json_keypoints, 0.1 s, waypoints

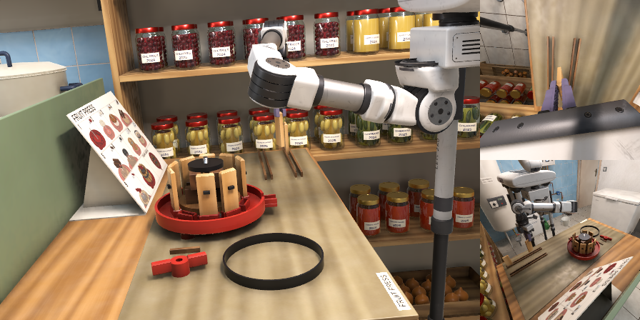R 540 -292 183, 0 -1 -100, 95 30 0, 9. Base. Camera 669 1052 432, 0 -96 -27, -100 2 -8
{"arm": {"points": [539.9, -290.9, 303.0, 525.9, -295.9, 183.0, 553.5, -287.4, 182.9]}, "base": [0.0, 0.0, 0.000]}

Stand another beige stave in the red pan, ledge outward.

{"arm": {"points": [585.7, -223.4, 337.1, 579.9, -231.3, 217.1, 592.0, -215.4, 217.2]}, "base": [0.0, -0.1, 0.000]}
